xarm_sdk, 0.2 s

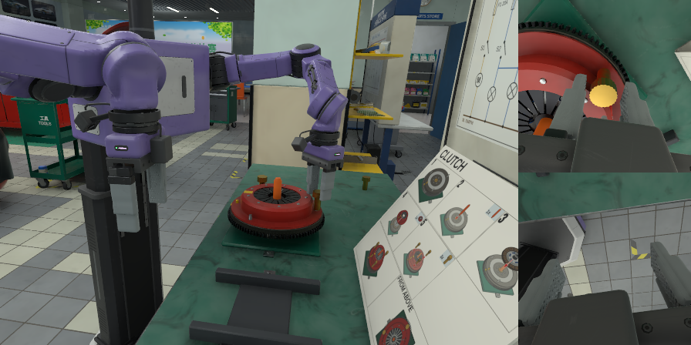R 410 -280 186, 1 1 -100, 49 -87 0, 94. L 512 143 115, 0 0 -100, 92 -40 0, 39. Base. Camera 823 -564 401, -54 78 -30, 81 58 4
right.set_servo_cartesian([410.1, -280.3, 186.2, -179.8, -1.1, 29.5])
right.set_gripper_position(850)
left.set_servo_cartesian([511.7, 142.5, 114.8, -180.0, 0.1, 66.2])
left.set_gripper_position(353)
base.move(0.0, 0.0, 0.0)

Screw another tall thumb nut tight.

right.set_servo_cartesian([410.1, -280.1, 186.4, -179.8, -1.1, 29.5])
left.set_servo_cartesian([512.0, 143.4, 114.6, -179.9, 0.1, 61.2])
left.set_gripper_position(208)
base.move(-0.2, 0.0, 0.0)
